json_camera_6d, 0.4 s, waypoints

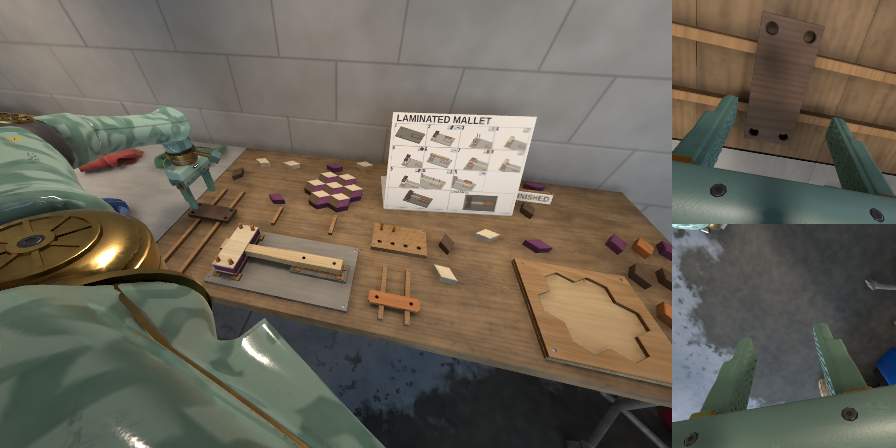R 518 373 207, 0 70 72, 67 -54 52, 48. L -401 -85 721, -1 70 71, -23 69 -68, 74. Base. Camera 555, 0 -69 -72
{"right": {"position": [0.518, 0.373, 0.207], "rotation": [-0.745, -0.478, 0.466, 0.667, -0.536, 0.518], "gripper": 0.048}, "left": {"position": [-0.401, -0.085, 0.721], "rotation": [0.973, 0.172, -0.152, -0.229, 0.692, -0.685], "gripper": 0.074}, "base": [0.000, 0.000, 0.000]}

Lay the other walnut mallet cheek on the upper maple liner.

{"right": {"position": [0.519, 0.373, 0.207], "rotation": [-0.746, -0.479, 0.464, 0.666, -0.535, 0.520], "gripper": 0.048}, "left": {"position": [-0.406, -0.080, 0.733], "rotation": [0.984, 0.138, -0.112, -0.177, 0.701, -0.691], "gripper": 0.074}, "base": [0.000, 0.000, 0.000]}
